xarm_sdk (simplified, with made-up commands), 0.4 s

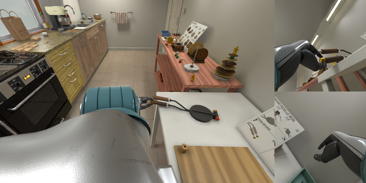R 624 -240 290, 49 11 -87, 84 19 50, 12, tips 15 28 124, 15 67 126, 6 44 74. L 283 602 24, 99 13 -11, -9 -15 -98, 10, tips 15 -29 124, 16 -61 125, 6 -45 63. Base. Head 80 39. Camera 96 85 543, 14 77 -62, 98 -18 0
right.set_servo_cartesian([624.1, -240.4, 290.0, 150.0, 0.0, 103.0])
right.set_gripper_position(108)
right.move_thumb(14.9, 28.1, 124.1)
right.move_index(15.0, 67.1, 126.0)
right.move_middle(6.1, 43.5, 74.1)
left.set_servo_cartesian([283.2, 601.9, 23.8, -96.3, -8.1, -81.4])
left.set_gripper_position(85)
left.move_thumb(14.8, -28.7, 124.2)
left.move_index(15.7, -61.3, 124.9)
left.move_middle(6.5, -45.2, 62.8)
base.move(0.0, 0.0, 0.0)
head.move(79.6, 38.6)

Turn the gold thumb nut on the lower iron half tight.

right.set_servo_cartesian([624.0, -240.7, 290.0, 150.0, 0.0, 103.0])
right.set_gripper_position(109)
right.move_thumb(14.9, 28.0, 124.8)
right.move_index(15.6, 66.8, 126.0)
right.move_middle(6.0, 43.9, 74.0)
left.set_servo_cartesian([284.5, 602.2, 23.9, -105.7, -19.9, -79.1])
left.set_gripper_position(118)
left.move_thumb(14.7, -26.1, 124.4)
left.move_index(15.6, -64.7, 125.0)
left.move_middle(6.5, -45.4, 62.9)
base.move(0.2, -0.1, 0.0)
head.move(79.6, 38.7)
